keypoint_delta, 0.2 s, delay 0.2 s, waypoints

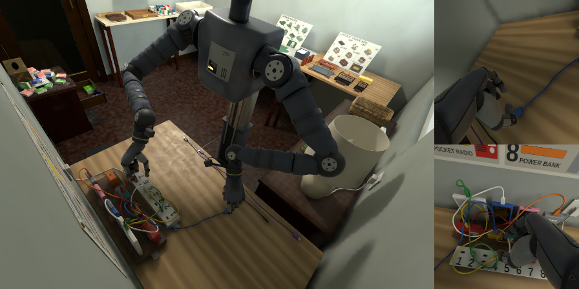R -209 682 451, 37 87 -34, -82 13 -56, 15, tips 15 26 124, 15 68 125, 6 43 74, -10 40 66, -21 39 60. L 129 766 398, -5 100 -2, -17 1 99, 14, tips 17 -25 106, 18 -65 107, 6 -44 74, -10 -41 66, -21 -39 59. Base. Camera 856, 9 72 69, 99 -12 0

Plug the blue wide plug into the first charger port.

R533478518539474499529494509t500500500i500500500m500500500r500500500l500500500 L525540509509500497511500507t500499500i500499500m500501500r500500501l500500500 B500500499
